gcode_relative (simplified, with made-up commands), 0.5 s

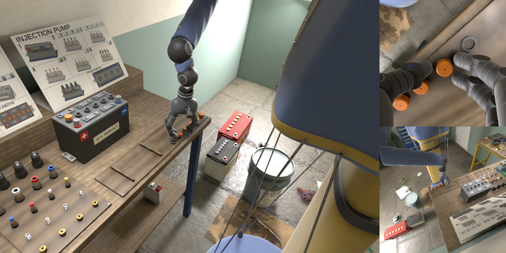R 510 -109 856, 3 2 -100, 80 60 3, 28, tips 0 -26 176, 15 24 177, -15 24 178. Base. Camera 167 704 1565, 28 -74 -61, -91 -41 9

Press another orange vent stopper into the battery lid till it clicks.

G91 G1 X-0.6 Y0.5 Z-2.6 A-0.1 B0.2 C0.0 S20.2
M100 (thumb) 0.0 3.8 0.0
M100 (index) 0.0 -3.1 0.0
M100 (middle) 0.0 -4.9 0.1
